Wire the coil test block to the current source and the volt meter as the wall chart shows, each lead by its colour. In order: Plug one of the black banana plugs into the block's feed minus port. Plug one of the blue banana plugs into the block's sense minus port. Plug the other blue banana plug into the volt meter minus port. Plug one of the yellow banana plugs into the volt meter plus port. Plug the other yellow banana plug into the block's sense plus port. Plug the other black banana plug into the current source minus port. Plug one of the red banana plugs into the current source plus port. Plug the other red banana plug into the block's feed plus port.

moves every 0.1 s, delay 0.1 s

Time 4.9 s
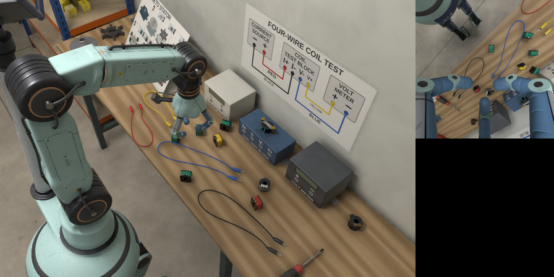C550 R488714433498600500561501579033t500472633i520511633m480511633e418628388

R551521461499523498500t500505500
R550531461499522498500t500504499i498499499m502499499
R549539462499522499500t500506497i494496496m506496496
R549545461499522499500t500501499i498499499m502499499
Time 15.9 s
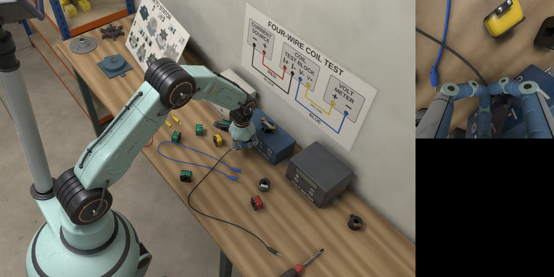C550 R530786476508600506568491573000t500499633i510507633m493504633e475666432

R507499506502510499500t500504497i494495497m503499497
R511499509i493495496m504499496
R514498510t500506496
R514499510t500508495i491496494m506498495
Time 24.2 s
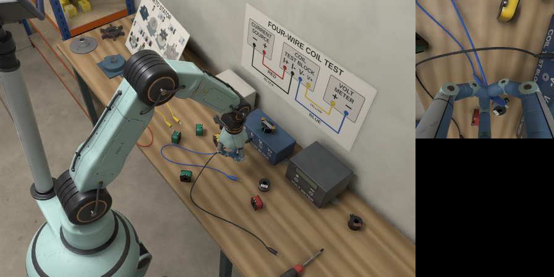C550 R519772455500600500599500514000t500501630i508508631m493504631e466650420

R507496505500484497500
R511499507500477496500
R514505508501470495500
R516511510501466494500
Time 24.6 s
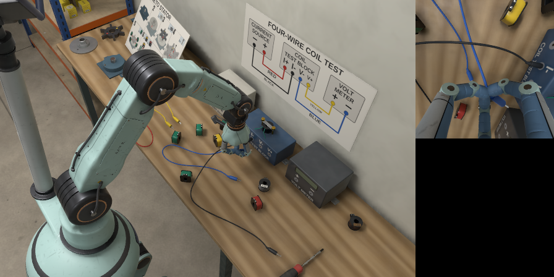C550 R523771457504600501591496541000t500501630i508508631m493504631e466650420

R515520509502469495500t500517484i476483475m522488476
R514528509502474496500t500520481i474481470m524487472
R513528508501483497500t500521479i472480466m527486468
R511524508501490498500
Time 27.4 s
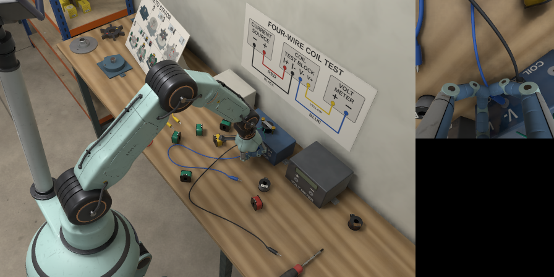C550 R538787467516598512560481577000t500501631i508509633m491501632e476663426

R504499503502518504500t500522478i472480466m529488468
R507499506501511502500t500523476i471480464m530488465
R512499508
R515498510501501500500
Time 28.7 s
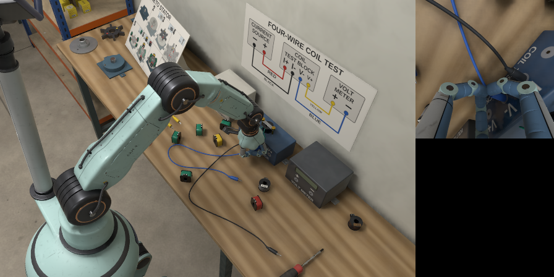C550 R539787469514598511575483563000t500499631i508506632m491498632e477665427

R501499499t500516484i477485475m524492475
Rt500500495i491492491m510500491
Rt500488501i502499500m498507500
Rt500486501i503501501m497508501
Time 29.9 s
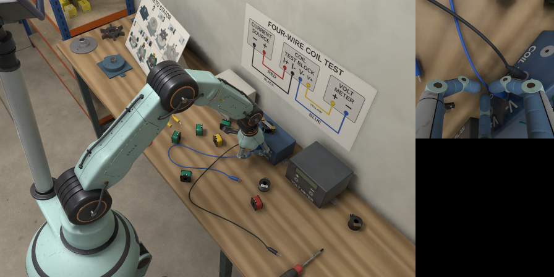C550 R538785468514598511576482563015t500484633i513508633m487508633e476663426

R484476484499512502500
R480479478498518504500t500495500i504502500m495503500
R476486472497525506500
R474493468498531507500i504502500
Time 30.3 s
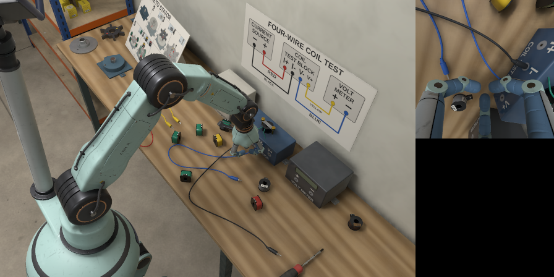C550 R532775461513599507585486550016t500484633i514508633m486508633e470654422

R476498469498532507500m498501500
R478500471499531507500
R482501477499524506500
R487501484500517504500
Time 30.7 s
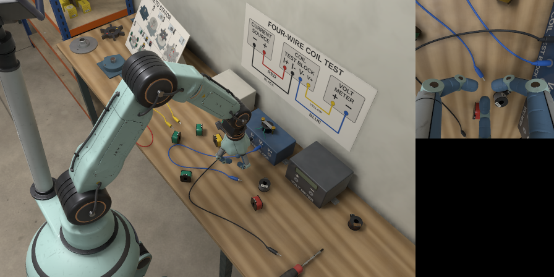C550 R521773447504600501600496506025t500480633i518510633m482510633e465648416

R493503491500510502500
R497505496500504501500
R499505499
hold
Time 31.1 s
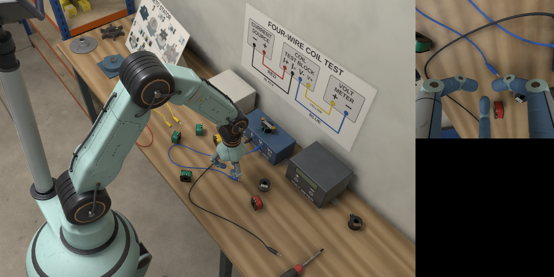C550 R517774443501600500599499489025t500480633i518510633m482510633e464647415

hold
hold
R499503505
R498507510500499501500
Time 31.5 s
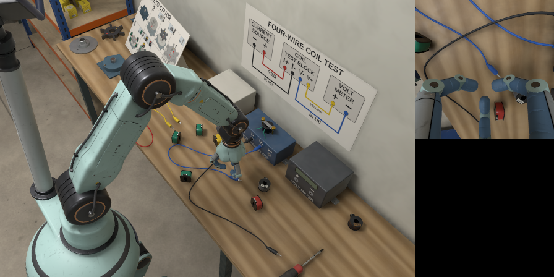C550 R517775443500600500599500489025t500480633i518510633m482510633e465647415

R498514510500498501500
R499520507
R500526504
R500531502
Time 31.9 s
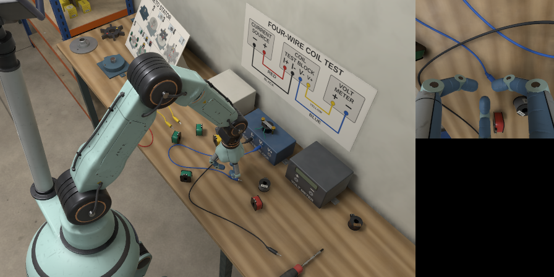C550 R516782446499600500600501490025t500480633i518510633m482510633e468651418

R500529501
R500524500
R499516500
R499509500t500506500i495497500m504497500
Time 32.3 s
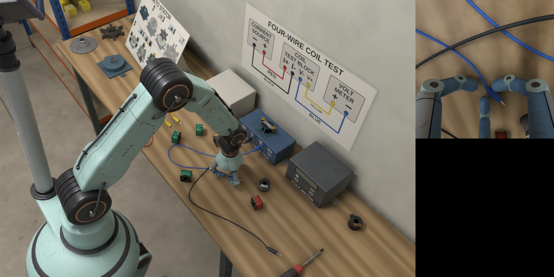C550 R516793447499600500600501490025t500480633i518510633m482510633e474658422

R500504500
Rm504497500
Rt500504500i495497500m504498500
Rt500504500m504498500
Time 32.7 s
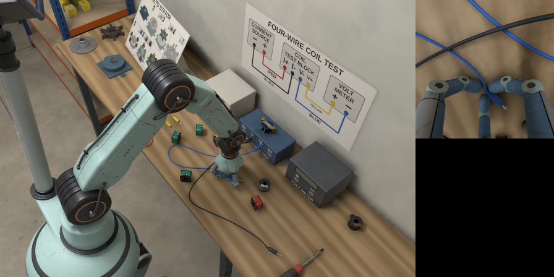C550 R516795447500600500600500490015t500485633i513508633m486508632e475659423

Rt500504500i496497500m504498500
Rt500504500i500501500m500501500
Rt500505500i500501500
Rt500505500m499501500
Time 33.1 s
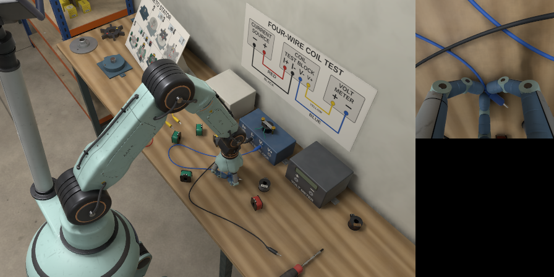C550 R516795447500600500600500490008t500490633i511506633m488507633e475659423

R500501500t500505500
Rt500505500
Rt500505500
Rt500505500
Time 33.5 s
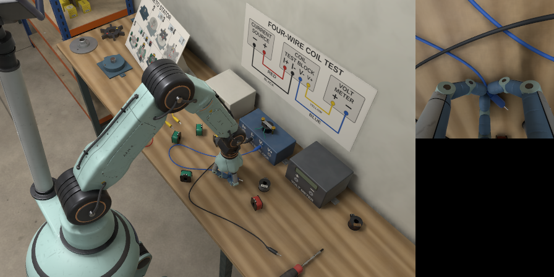C550 R516795447500600500600500490006t500495633i511508633m487507633e475659423

Rt500509492i487491489m513492490
Rt500518483i476484476m525486477
Rt500520479i473481469m527485472
Rt500517485i477484477m521488480
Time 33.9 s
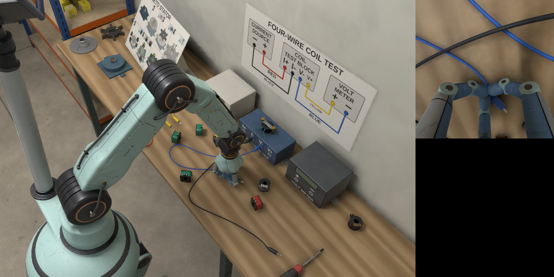C550 R516795447499600500600501490000t500499631i508508631m491505630e475659423

R500497500t500515487i479485480m519489482
R500494500t500516485i478484478m520488480
R500490500
R500486500
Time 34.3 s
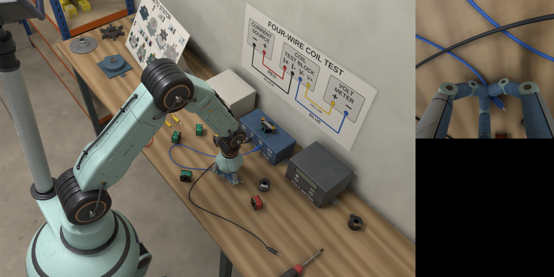C550 R516793447500600500600500490000t500499631i508508631m492505630e474658422

R500479500
R500474500
R500472500
R500471500
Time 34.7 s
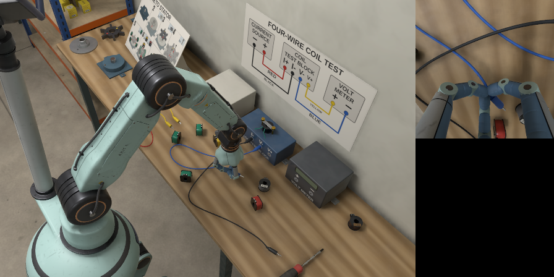C550 R516784447500600500600500490000t500499631i508508631m492505630e470654420

R500475500
R500481500
R500490500
hold
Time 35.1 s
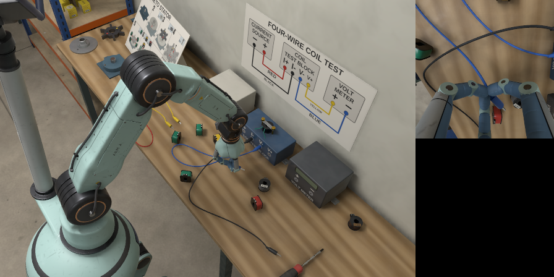C550 R516774447500600500600500490000t500499631i508508631m492505630e465648416

hold
hold
R500495500
R500489500
R500478500
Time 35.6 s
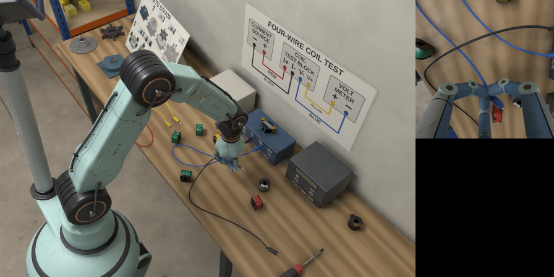C550 R516773447499600500600501490000t500499631i508508631m492505630e464647416

R502470498500498500500
R509466494499494500500
R517468488499489499500
R529477480499482498500
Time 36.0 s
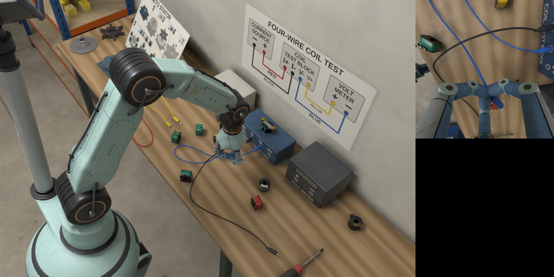C550 R517763446500600500600500493000t500499631i508508631m492505630e459643412

R539487473499475498500
R548494468499470497500t500517484i477483476m522488478
R552499464499467497500t500519482i475482472m524486475
R553506463500465497500t500521478i473481467m526485470
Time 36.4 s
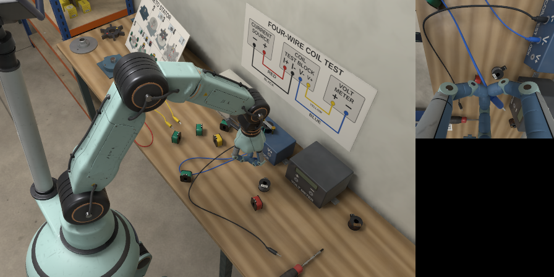C550 R534754435503600500596497529000t500499631i508508631m492505630e463644408

R553513463500465496500t500522477i472481465m527485468
R551524464500467496500
R547534467500470496500t500521480i474482469m526486471
R538544474501476497500t500519483i476483474m524487475
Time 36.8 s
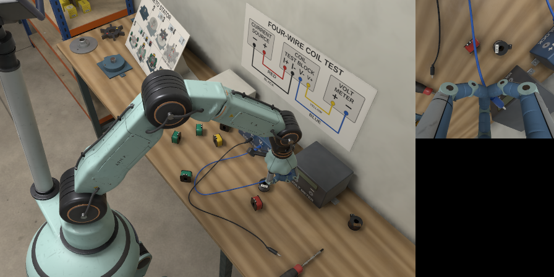C550 R556760419506600503570494572000t500499630i506507631m492504630e478654403

R527547484501483498500t500517485i479484477m522488478
R518545494500490498500t500515487i481485480m520489482
R512538502500496498500t500513489i483486484m517491485
R507526505500499499500t500511491i486488487m514492488
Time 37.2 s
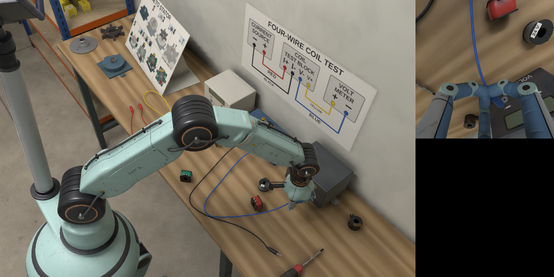C550 R569779411508600506548491588000t500499631i506507631m492504631e492669400

R505515504t500509493i489490490m512494491
R502507502t500507495i492492493m508496494
Rt500504497i495494496m505498497
Rt500503498i497495497m503499498
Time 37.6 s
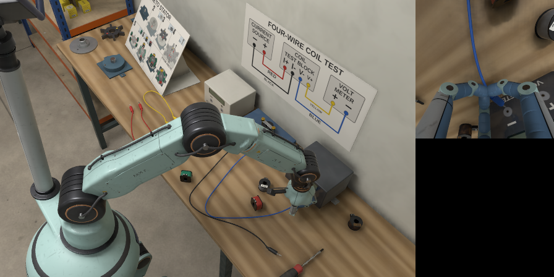C550 R572787412508599506547491588000t500499632i507507632m491504631e495674401

Rm504499498
hold
hold
R501500501502500498500
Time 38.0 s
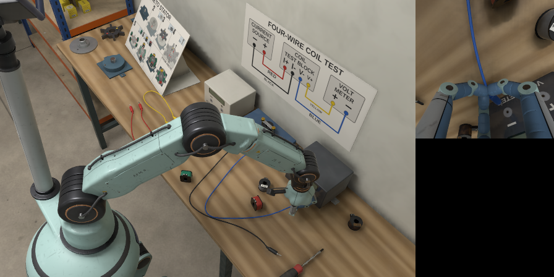C550 R572787412508599506547491588000t500498632i508507633m490504631e495674401

R502499503503499496500
R502499503503499495500
R503499503504499495500
R503500502504499495500
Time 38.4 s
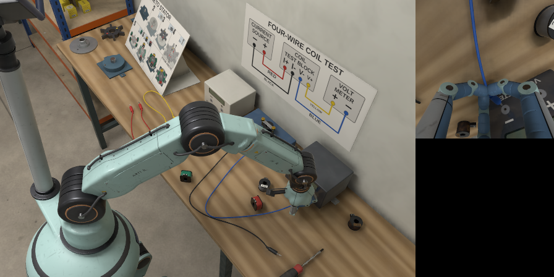C550 R572786413513599509545486588000t500498632i508507633m490504631e494673401

R503499502503500495500
R502499503502500497500
R503500503
R504502502
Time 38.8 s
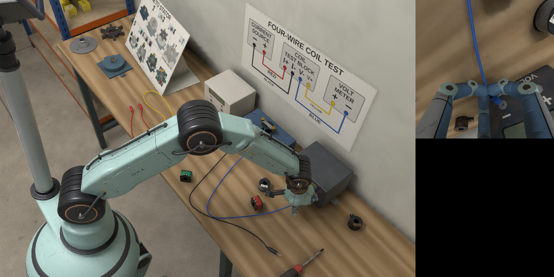C550 R574786414519597514544479587000t500498632i508507633m490504631e493671400

R505503502
R505502503
R504500503500501500500
R503499503501507502500
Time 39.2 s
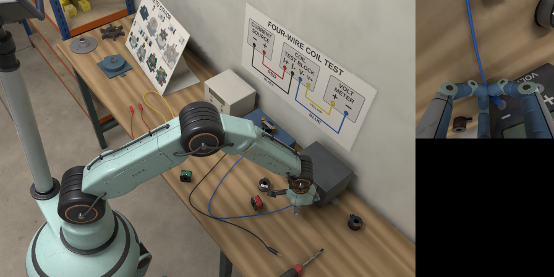C550 R575787415519597514544479587000t500498632i508507633m491503631e494673400

R504500504501514504500t500505497i495494496m505500498
R504500504501517504500t500504497i495495496
R503500503501517504500i496495496m504500498
R503500503501517504500
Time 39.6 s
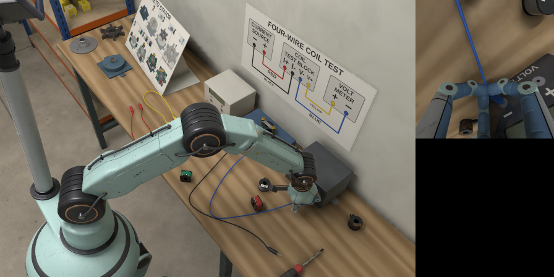C550 R576787416517598512558480579000t500497633i508506633m491503632e495675401

R504500504501517504500
R508500506501511503500
R511499508t500506497
R513498510i494497496m505500497
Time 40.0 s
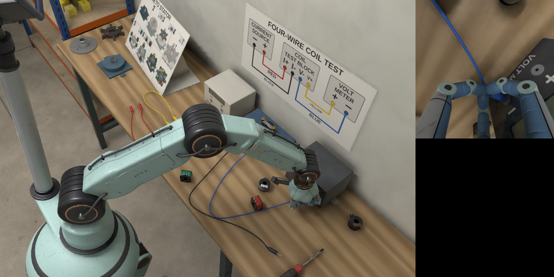C550 R577787417514599510575483564000t500495633i509504632m491502632e496677402

R514498511t500510495i493498496m506500497
R513499510t500512493i491499495m507500496
Rt500515491i490500493m508500495
hold
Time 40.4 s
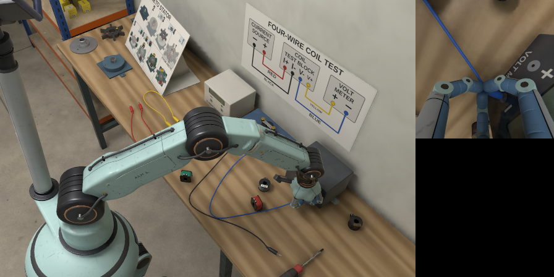C550 R578786418513599510575484564005t500489637i511500633m490501632e497679403

Rt500517490i488500492m509500494
Ri487499491m510499493
Rt500518489
Ri486498490m511498493
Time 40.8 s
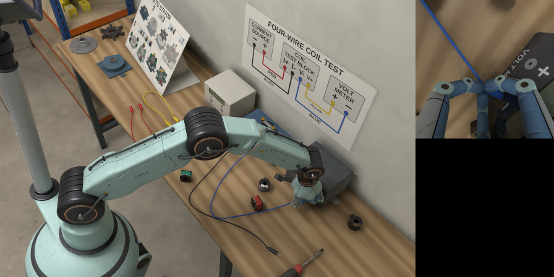C550 R579786419513599510575483564004t500490635i511500633m491501631e498679403

R504502504
R495502497t500518489i485497489m512498492
R486502490
R479501484t500515488i484494487m513496490
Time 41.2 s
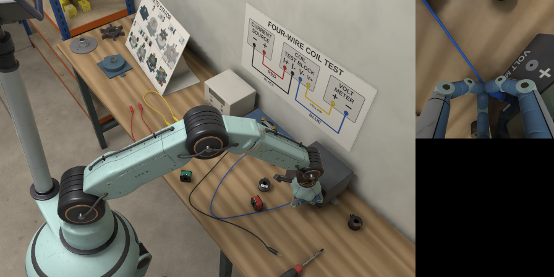C550 R578786418514598511575483564001t500494635i510503633m491502631e497677402

R478501483t500513489i484491487m513493489
R486499489t500510492i487492491m510494492
Rt500507494i491494494m506497495
Rt500505496i494495497m503499497
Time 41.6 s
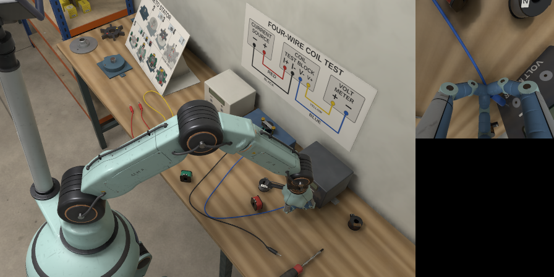C550 R571786413514598511575482564000t500498634i509506632m492504632e493671400

hold
Rm504499497
Rt500506495i492495495m505498496
R501500500499497501500i492494495
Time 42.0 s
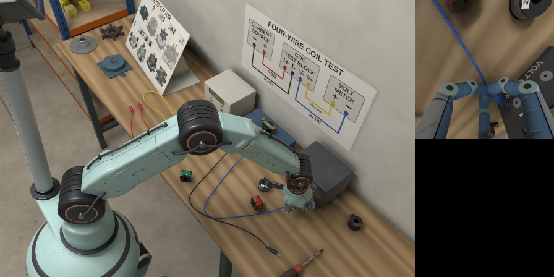C550 R571786413514598510575483564000t500497634i510506633m492504632e493671400

R502500500498494502500t500507494i491494494m506497495
R502500500496489502500i490493494m507497495
R503500500495486503500t500508493i490493493m507497494
R502500501496488503500i489493493m508496494
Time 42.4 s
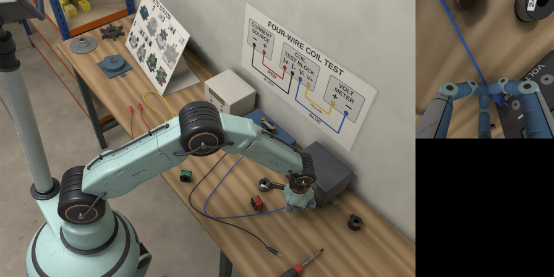C550 R571786412511599508569486571000t500497634i510506633m492504632e494673401

R502500500497492502500t500509492i488492492m509496493
Rt500510492m509495492
R500500500500499500500i487491491m510495492
Rt500511491i486491490m511495491
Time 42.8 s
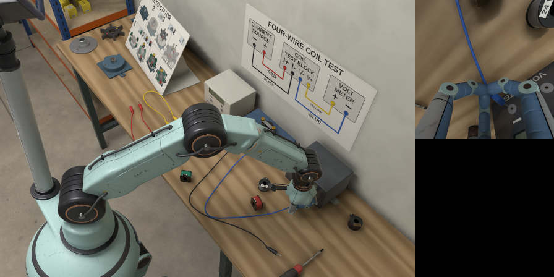C550 R572786412507600505560492580000t500497634i509506633m492504632e496675401

Rm511494490
Rt500512490i485490489m512494490
R501499501i484490488m513493489
R503499503t500513489m513493488
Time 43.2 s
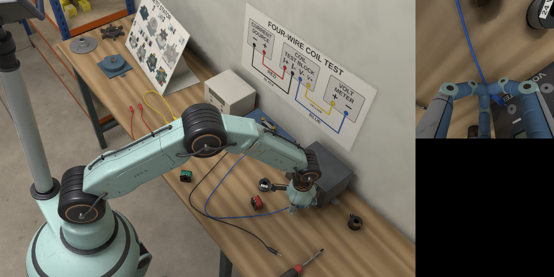C550 R572786413507600505559492580000t500498634i509507633m492504632e496675401

R503499504i483489487m514493488
R503500504t500514488i483489486m515492487
R503500503i482488485m515492486
R503500503t500515487i481488484m516492485
